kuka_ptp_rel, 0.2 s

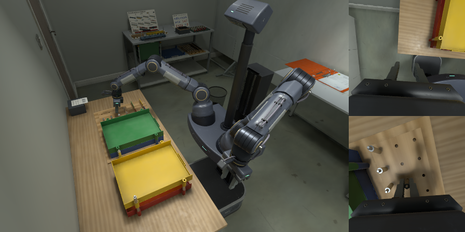R joints 27 50 -15 60 -1 50 -24, 555 -540 59, 17 -3 -98, -21 -98 0, 13. L joints 15 -14 -7 114 -19 66 -18, 302 380 281, 14 0 -99, -1 -100 0, 40. Torso joints 486. Base. Camera 680 663 977, -34 -68 -65, -90 44 0

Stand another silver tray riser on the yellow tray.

R: PTP_REL {A1 -2.77, A2 -4.69, A3 -0.48, A4 3.19, A5 -1.04, A6 2.02, A7 0.86}
R: GRIP(0.0)
